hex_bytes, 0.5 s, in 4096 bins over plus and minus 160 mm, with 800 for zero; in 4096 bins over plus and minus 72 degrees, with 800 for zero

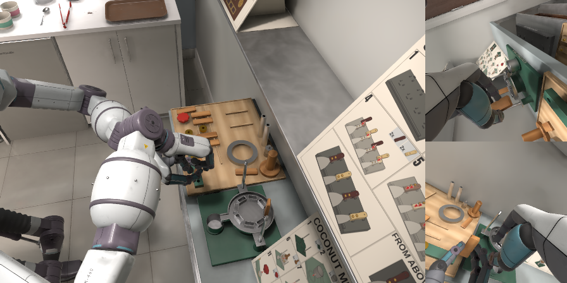R -32 808 591, 10 100 1, 99 -10 10, 13, tips 21 35 153, 23 82 155, 9 54 93. L -44 882 639, 94 25 21, -22 1 98, 21, tips 21 -36 153, 30 -77 155, 5 -78 154. Base. Camera 1027, 1 76 65, 100 -2 0

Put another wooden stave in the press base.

800800800800800800E2B8008008008008008008008008007DF5EC7A08056D2807F1E800800800800800800800800800800800800
